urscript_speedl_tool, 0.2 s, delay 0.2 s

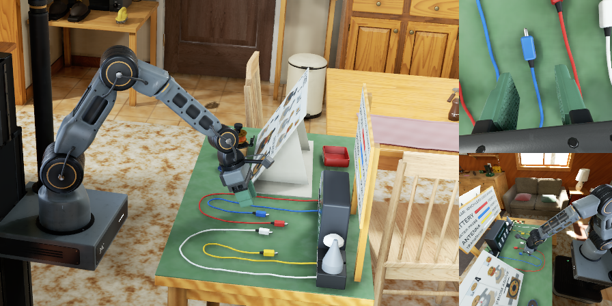R 103 1001 1874, 41 91 -7, -18 0 -98, 40. Base. Camera 1056, 2 42 91, 100 -5 0

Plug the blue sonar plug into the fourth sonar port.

speedl(in_tool([0.001, -0.002, 0.003, 0.00, 0.00, 0.00]), a=5)
rq_move(185)
set_base([0.000, 0.000, 0.00])
